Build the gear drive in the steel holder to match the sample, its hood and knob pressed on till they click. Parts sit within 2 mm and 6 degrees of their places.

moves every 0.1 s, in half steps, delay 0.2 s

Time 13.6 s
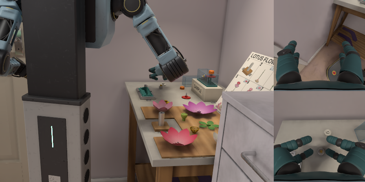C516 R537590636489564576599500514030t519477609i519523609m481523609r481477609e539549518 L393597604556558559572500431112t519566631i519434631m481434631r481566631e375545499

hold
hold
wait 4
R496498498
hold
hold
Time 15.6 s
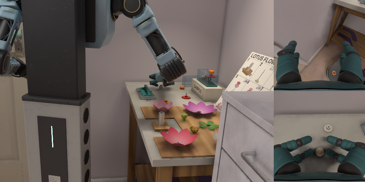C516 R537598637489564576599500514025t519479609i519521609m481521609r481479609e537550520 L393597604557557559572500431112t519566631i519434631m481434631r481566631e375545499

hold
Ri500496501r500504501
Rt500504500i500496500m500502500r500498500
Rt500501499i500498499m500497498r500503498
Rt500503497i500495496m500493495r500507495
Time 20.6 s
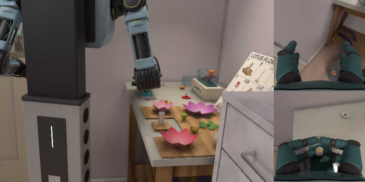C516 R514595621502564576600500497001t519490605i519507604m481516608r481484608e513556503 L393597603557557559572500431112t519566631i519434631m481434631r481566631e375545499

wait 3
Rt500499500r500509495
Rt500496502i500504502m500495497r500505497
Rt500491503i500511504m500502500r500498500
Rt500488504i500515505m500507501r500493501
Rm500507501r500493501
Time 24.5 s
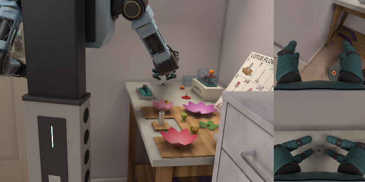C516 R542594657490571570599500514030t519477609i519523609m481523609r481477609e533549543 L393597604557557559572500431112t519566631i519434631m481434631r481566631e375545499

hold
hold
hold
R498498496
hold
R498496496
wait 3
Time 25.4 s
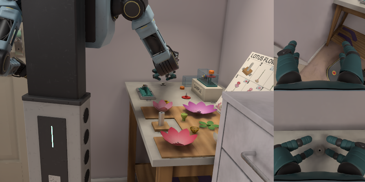C516 R542594657490571570599500514030t519477609i519523609m481523609r481477609e533550543 L393597604557557559572500431112t519566631i519434631m481434631r481566631e375545499

hold
R498502500
R498508500
R498510500502500500500
R498512500
R500512498
R500512498
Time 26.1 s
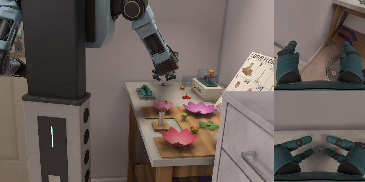C516 R542595657490571570599500514030t519477609i519523609m481523609r481477609e533550543 L393597604557558559572500431112t519566631i519434631m481434631r481566631e375545499

R498512498
R498512498
R498512500
R498510500
R498510500
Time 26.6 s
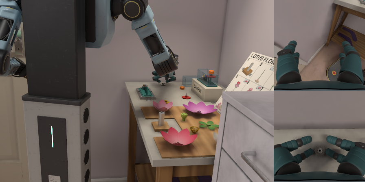C516 R542598657490570570599500514030t519477609i519523609m481523609r481477609e532550544 L393597604557557559572500431112t519566631i519434631m481434631r481566631e375545499

R498508498
R500508498
R500508498
R500508498
R498506498
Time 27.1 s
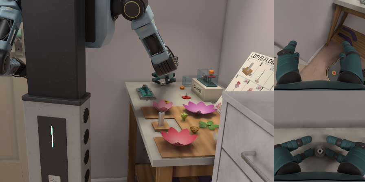C516 R542600657490570570599500514030t519477609i519523609m481523609r481477609e532550544 L393597604557557559572500431112t519566631i519434631m481434631r481566631e375545499

R498506498
R500508498t500506500i500494500m500494500r500506500
R500498498t500504500i500498500m500498500r500502500
Rt500502498i500496498m500496498r500504498
R500498500t500503498i500494497m500494497r500507497
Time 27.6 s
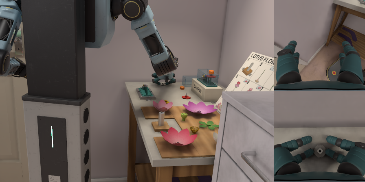C516 R542601657490570571599500514025t519480609i519521609m481521609r481479609e531550545 L393597604557557559572500431112t519566631i519434631m481434631r481566631e375545499

Rt500503498i500494497
Rt500502500i500497499m500496499r500504499
Rt500501500i500498500
Rt500502500i500498500m500495499r500504499
Ri500497499m500494498r500505498
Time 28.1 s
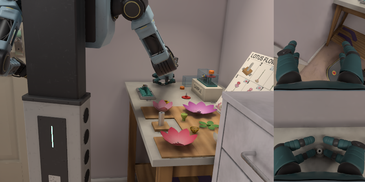C516 R542600657490570570599500514015t519483607i519515607m481518608r481483608e531550544 L393597604557557559572500431112t519566631i519434631m481434631r481566631e375545499

Rt500503499i500497499m500493497r500506497
Ri500497498m500493496r500507496
Rt500502499i500497499m500492496r500508496
hold
R500498498
R500494498
R500486498m500492495
R498478498
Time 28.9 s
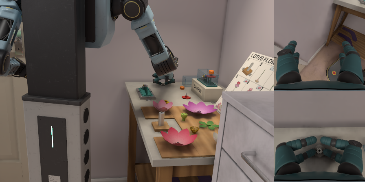C516 R542600657490570570599500514006t519487606i519510605m481517609r481483609e531550544 L393597604557557559572500431112t519566631i519434631m481434631r481566631e375545499

R498476498
R498482498
hold
hold
hold
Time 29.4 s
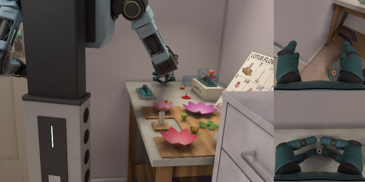C516 R542597657490570570599500514006t519487606i519510605m481517609r481483609e532550544 L393597604557557559572500431112t519566631i519434631m481434631r481566631e375545499

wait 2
R496494496
R493490489500498500500
R484486475500496500500
R473484458500494500500
R458482437500492500500
R445478420500490500500
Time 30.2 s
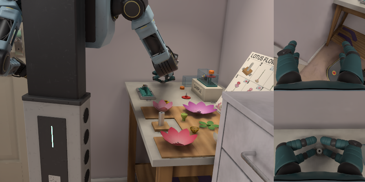C516 R540596655489570570599500515006t519487606i519510605m481517609r481483609e533551540 L393597604557557559572500431112t519566631i519434631m481434631r481566631e375545499

R434474405500488500500
R429468399500488500500
R425466393500488500500
R425466393500488502500
R427470397500488502500
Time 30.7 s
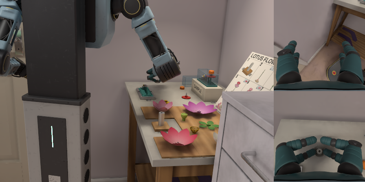C516 R529591639485570569598499521006t519487606i519510605m481517609r481483609e533552522 L393597604557557559572500431112t519566631i519434631m481434631r481566631e375545499

R432474403500488502500
R443482420500488502500
R454490437500490500500
R471502458
R484510475500496500500
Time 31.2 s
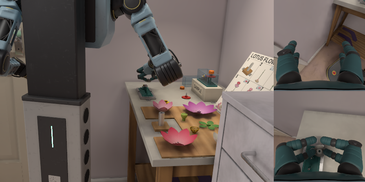C516 R516586619480570568596500528006t519487606i519510605m481517609r481483609e532550505 L393597604557557559572500431112t519566631i519434631m481434631r481566631e375545499

R493512489
hold
hold
hold
hold
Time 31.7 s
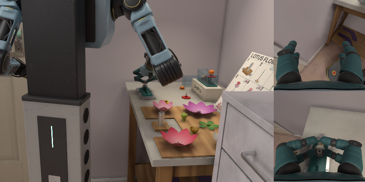C516 R513587615478570568595500531006t519487606i519510605m481517609r481483609e531549502 L393597604557557559572500431112t519566631i519434631m481434631r481566631e375545499

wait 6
R500502502496498500500
R500504502490498497500
R500508502486500495500
R500508502484500495500
R500510500488500495500
R500510500492500497500
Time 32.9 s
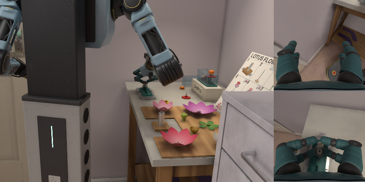C516 R513588616479574564595500531006t519487606i519510605m481517609r481483609e532550505 L393597604557557559572500431112t519566631i519434631m481434631r481566631e375545499

R500512500
R498514500
R498516500
R498516500
R500514500
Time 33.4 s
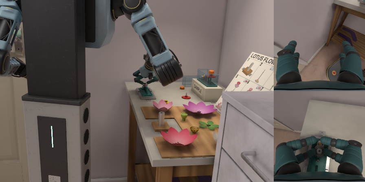C516 R513591616480577561595500531006t519487606i519510605m481517609r481483609e532550506 L393597604557557559572500431112t519566631i519434631m481434631r481566631e375545499

R500512500
R500510500
R500510500
R500500500
hold
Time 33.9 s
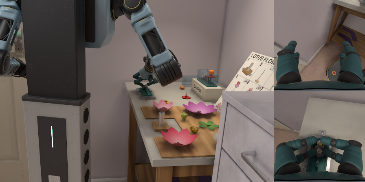C516 R513593616480577561595500531006t519487606i519510605m481517609r481483609e532550506 L393597604557557559572500431112t519566631i519434631m481434631r481566631e375545499

hold
hold
hold
hold
hold
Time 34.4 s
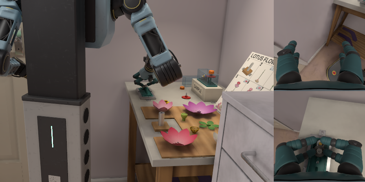C516 R513593616480577561595500531006t519487606i519510605m481517609r481483609e532551506 L393597604557557559572500431112t519566631i519434631m481434631r481566631e375545499

hold
Ri500501500
R498498500t500497502i500505502m500497498r500503498
Rt500492503i500510504m500503500r500497500
Rt500491503i500512504m500505501r500494501
Rm500506501r500494501
hold
Rm500502500r500498500
hold
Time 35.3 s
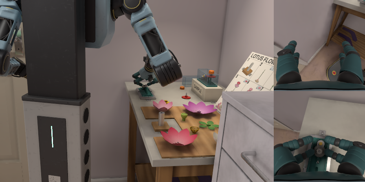C516 R513593616480577561595500531027t519478609i519521609m481521609r481478609e531551506 L393597604557557559572500431112t519566631i519434631m481434631r481566631e375545499

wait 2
R500484498t500498500i500502500m500502500r500498500
R500470496
R507458488500498500500
R514454475502496500500
R529454452504492500500
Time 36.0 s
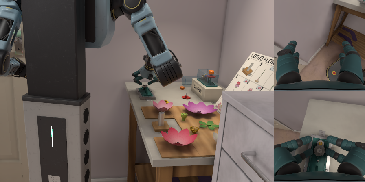C516 R513589615480577561595500531032t519476609i519524609m481524609r481476609e532550506 L393597604557557559572500431112t519566631i519434631m481434631r481566631e375545499

R543460427506490502500
R556474408506488502500
R563492396506488502500
R565514392506488502500
R567530392506488502500e480432410
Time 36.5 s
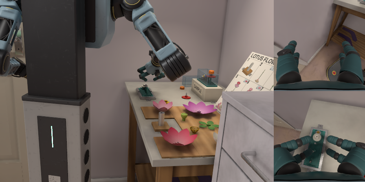C516 R521582601475574562593500537032t519476609i519524609m481524609r481475609e537539491 L393597604557557559572500431112t519566631i519434631m481434631r481566631e375545499

R567540396504488500500e451464425
R563542402504490500500e426496443
R554540417504492500500e418518460
R541536433504492502500e429524477
R525532456e454520493
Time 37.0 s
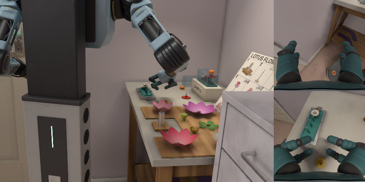C516 R534589581469572562590500545032t519476609i519524609m481524609r481475609e528532476 L393597604557557559572500431112t519566631i519434631m481434631r481566631e375545499

R514530475
R505522488500498500500
hold
hold
R500500500
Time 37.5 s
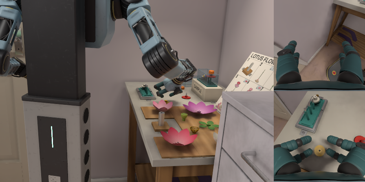C516 R537594575467571562588500547032t519476609i519524609m481524609r481475609e522535475 L393597604557557559572500431112t519566631i519434631m481434631r481566631e375545499

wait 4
R498504502
R498508502
R498512502
R498512502
R498514502
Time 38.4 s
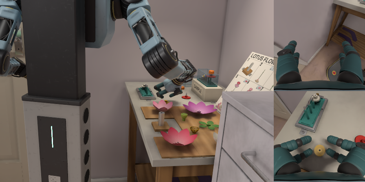C516 R537595575467571562588500547032t519476609i519524609m481524609r481475609e522535476 L393597604557557559572500431112t519566631i519434631m481434631r481566631e375545499

R498514502
R500514500
R500514500
R500512500
R500512502
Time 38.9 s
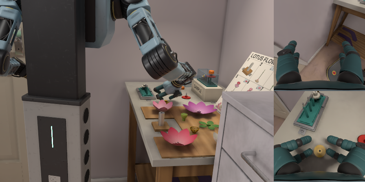C516 R537598576467571562588500547032t519476609i519524609m481524609r481475609e521536477 L393597604557557559572500431112t519566631i519434631m481434631r481566631e375545499

R500510502
R498510500
R498508500
R498508500
R500508500
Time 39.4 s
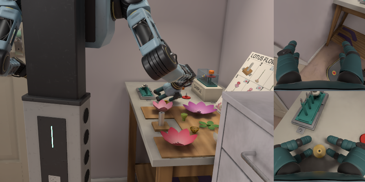C516 R537600576467571562588500547032t519476609i519524609m481524609r481475609e521537477 L393597604557557559572500431112t519566631i519434631m481434631r481566631e375545499

R500510500
R500500500
hold
Rr500500501
hold
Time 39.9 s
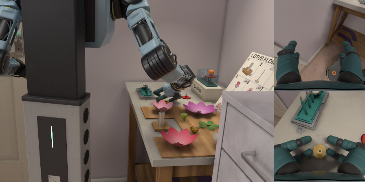C516 R537601576467571562588500547032t519476609i519524609m481525609r481476609e521537477 L393597603557557559572500431112t519566631i519434631m481434631r481566631e375545499

hold
hold
Rt500502500i500499500m500499500r500501500
R502500500t500511500i500489500m500489500r500511500
R502500502t500502499i500497499m500497499r500503499
Rt500504498i500494497m500493497r500507497
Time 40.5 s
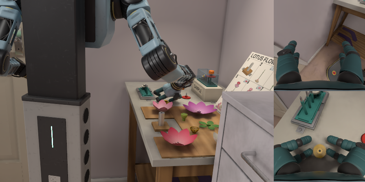C516 R537601576467571562588500547027t519479610i519522609m481523609r481477609e521537477 L393597604557557559572500431112t519566631i519434631m481434631r481566631e375545499

Rt500503498i500495497m500494497r500506497
Rt500505498i500494497m500493497r500507497
Ri500495498r500507497
Rt500503499i500496499m500493497r500508497
R500500500i500497499m500492496r500508496
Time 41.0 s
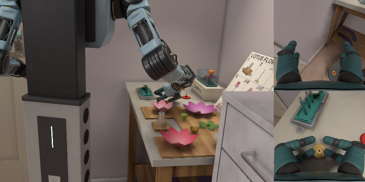C516 R537600576467571562588500547012t519485607i519514606m481519608r481481609e521537478 L393597603557557559572500431112t519566631i519434631m481434631r481566631e375545499

R500496500t500502499m500491496r500509495
R500490502i500498499
R500482502m500491495
R498476502
R498480500
hold
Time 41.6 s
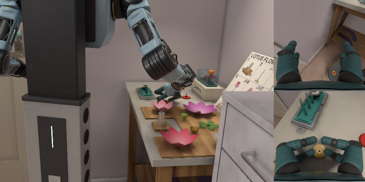C516 R537599576467571562588500547007t519488606i519511605m481519609r481481609e522536477 L393597604557557559572500431112t519566631i519434631m481434631r481566631e375545499

hold
hold
hold
R496492506
R491482511
R482470527
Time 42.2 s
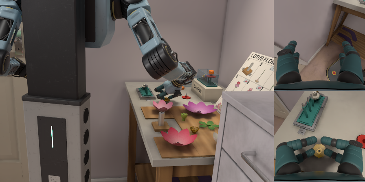C516 R537597576467571562588500547006t519488606i519510605m481519609r481481609e522536476 L393597604557557559572500431112t519566631i519434631m481434631r481566631e375545499

R471462542
R456452563
R445446578
R436444590
R431446596r500509495
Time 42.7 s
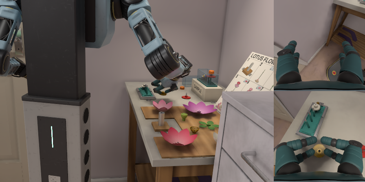C516 R531589585467571562588500547006t519488606i519510605m481519609r481481609e525537479 L393597603557557559572500431112t519566631i519434631m481434631r481566631e375545499

R429458595
R428472593
R434488582
R445502566
R463516544
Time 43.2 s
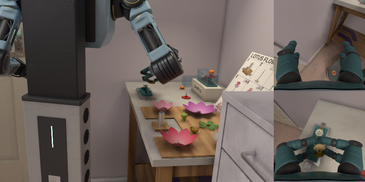C516 R517582604467571562588500547006t519488606i519510605m481519609r481481609e530545493 L393597604556557559572500431112t519566631i519434631m481434631r481566631e375545499

R480524525
R491522509
hold
hold
hold
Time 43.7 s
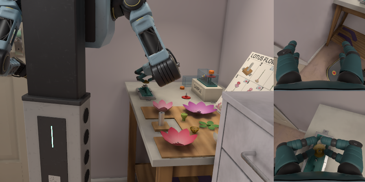C516 R513585609467571562588500547006t519488606i519510605m481519609r481481609e529549499 L393597604557557559572500431112t519566631i519434631m481434631r481566631e375545499

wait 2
R500504498
R500508496
R500514496
R498514498
R498516500
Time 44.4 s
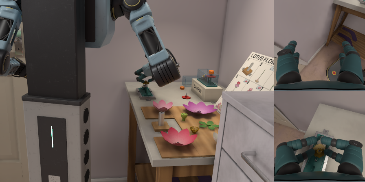C516 R513586609467571562588500547006t519488606i519510605m481519609r481481609e529549498 L393597604557557559572500431112t519566631i519434631m481434631r481566631e375545499

R500514500
R500514500
R500514500
R498512500
R500512500
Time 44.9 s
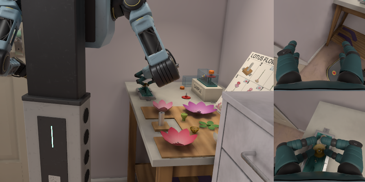C516 R513589609467571562588500547006t519488606i519510605m481519609r481481609e528549498 L393597604557557559572500431112t519566631i519434631m481434631r481566631e375545499

R500510500
R500510500
R500500500
hold
hold
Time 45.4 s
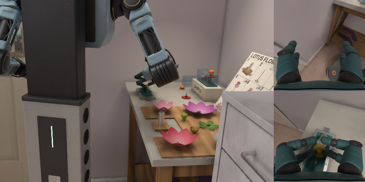C516 R513591609467571562588500547006t519488606i519510605m481519609r481481609e528549499 L393597603557557559572500431112t519566631i519434631m481434631r481566631e375545499

hold
hold
hold
hold
Rt500497501i500503501m500494496r500506496
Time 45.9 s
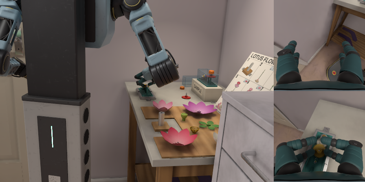C516 R513591609467571562588500547006t519488606i519510605m481519609r481481609e528549499 L393597604557557559572500431112t519566631i519434631m481434631r481566631e375545499

Rt500492503i500509504m500500499r500500499
R498498498t500489503i500513504m500505500r500495500
Rt500491502i500512503m500506500r500494500
Rm500506501
R500500500i500504501
Rm500501500r500499500
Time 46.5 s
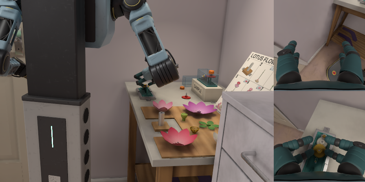C516 R513590609467571562588500547029t519477609i519522608m481523609r481477609e528549498 L393597604557557559572500431112t519566631i519434631m481434631r481566631e375545499

hold
hold
R500484500t500498501i500502501m500502501r500499501
R502468500500502500500
R514456499498508500500t500498501
R532454500498516500500t500499501m500501501r500499501
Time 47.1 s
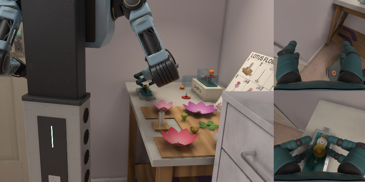C516 R513589609467571562588500547034t519475610i519525610m481525610r481475609e528549498 L393597604557557559572500431112t519566631i519434631m481434631r481566631e375545499

R562454500498526500500
R588456502498532498500
R610458501496538498500
R622458502496540498500
R628458505496540498500
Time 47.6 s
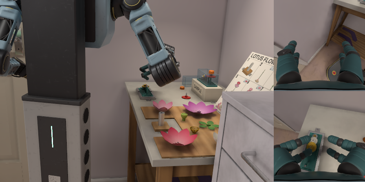C516 R526580609478572566595500532036t519474611i519526610m481526610r481474610e529548498 L393597604557557559572500431112t519566631i519434631m481434631r481566631e375545499

R630456505496540498500
R632454505496540498500
R632452505496538500500
R632450505496538500500
R630452505496536500500
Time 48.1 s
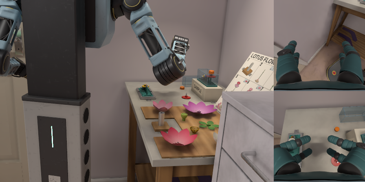C516 R552571610496574567600500506036t519474611i519526610m481526610r481474610e533547501 L393597604557557559572500431112t519566631i519434631m481434631r481566631e375545499

R632454505496536498500
R632456503498536498500e544478537
R634462501498536498500
R634470499496536500500
R637480495496536500500
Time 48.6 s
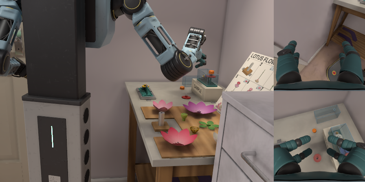C516 R579562610512576565598501482036t519474611i519526610m481526610r481474610e542544509 L393597604557557559572500431112t519566631i519434631m481434631r481566631e375545499

R637492493496536500500
R635508489496536498500
R633522485496538498500
R627540483496538498500
R622556480498536500500e522480538
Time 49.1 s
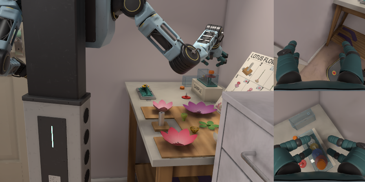C516 R606562609525578558591501459036t519474611i519526610m481526610r481474610e549539517 L393597604557557559572500431112t519566631i519434631m481434631r481566631e375545499

R606574481498532500500
R592584480498530498500
R567590484498524498500
R547594489498520498500
R527592492498516498500
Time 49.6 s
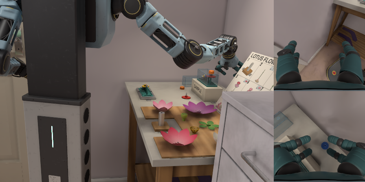C516 R628576605536579550580501440036t519474611i519526610m481526610r481474610e552536526 L393597604556557559572500431112t519566631i519434631m481434631r481566631e375545499

R512588495498512498500
R504574496498508498500
R500560498
R498538500
hold
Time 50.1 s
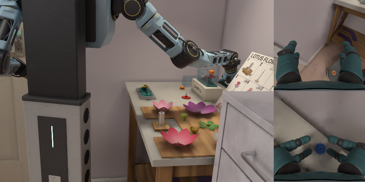C516 R632593604540579546575501434036t519474611i519526610m481526610r481474610e550538532 L393597604556558559572500431112t519566631i519434631m481434631r481566631e375545499

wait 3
R498498498
hold
R498500498
R500504498
R500510498
